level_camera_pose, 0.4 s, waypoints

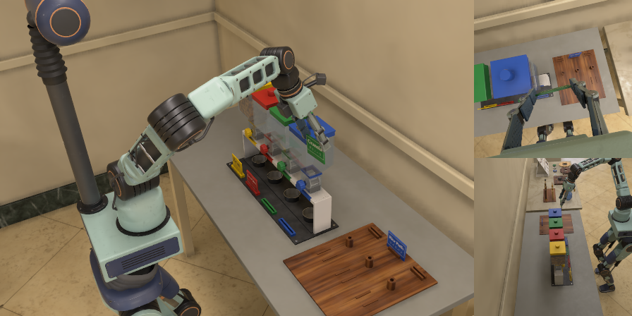R 156 785 1216, 35 92 15, 49 -4 -87, 79. Base. Camera 1945, -4 57 82, 100 8 0
R539696554535592515549496413079 B500500500

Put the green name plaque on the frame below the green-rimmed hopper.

R510716559536592517552496415073
